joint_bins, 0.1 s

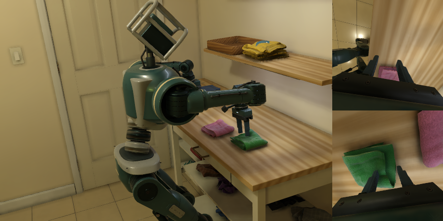R joints 87 8 -103 81 87 -82 73, 462 -3 821, 1 -11 -99, -2 99 -11, 51. L joints 58 81 -57 133 84 -91 -40, 338 314 912, 9 0 -100, 100 -1 9, 50. Torso joints 347. Base. Camera -376 -1358 1524, 30 89 -33, 93 -35 -9

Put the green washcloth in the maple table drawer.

128 128 129 128 129 127 127 119 128 128 128 128 128 128 128 116 128 128 128 128
